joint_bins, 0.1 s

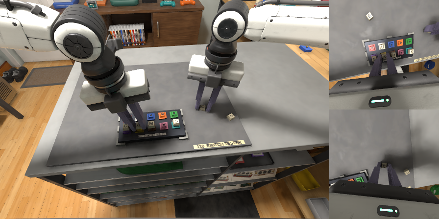R joints 100 33 -100 99 97 -84 82, 461 -128 29, 0 0 -100, -28 -96 0, 26. L joints 112 35 -107 120 104 -68 87, 370 75 54, 3 -17 -99, 11 -98 17, 17. Torso joints 350. Base. Head 0 52. Camera 145 0 412, 62 0 -79, 0 -100 0

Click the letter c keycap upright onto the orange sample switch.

128 128 128 128 128 128 128 52 127 127 128 128 127 129 128 0 128 128 128 128 128 128
